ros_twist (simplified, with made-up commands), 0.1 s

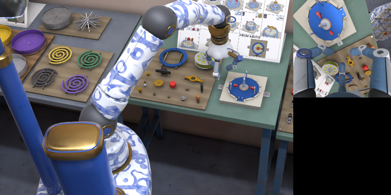R 438 -376 89, 1 -2 -100, -23 97 -2, 44, tips 0 -30 133, 26 15 132, -26 15 133. Base. Camera -878 -301 1317, 69 11 -71, 5 -99 -10

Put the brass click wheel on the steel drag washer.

twist: {linear: {x: 0.026, y: 0.236, z: -0.050}, angular: {x: 0.00, y: 0.00, z: 0.00}}
gripper: {position: 0.044}
thumb: {thumb_x: 0.000, thumb_y: 0.000, thumb_z: 0.000}
index: {index_x: 0.000, index_y: 0.000, index_z: 0.000}
middle: {middle_x: 0.000, middle_y: 0.000, middle_z: 0.000}
cmd_vel: {linear: {x: 0.000, y: 0.000}, angular: {z: 0.00}}
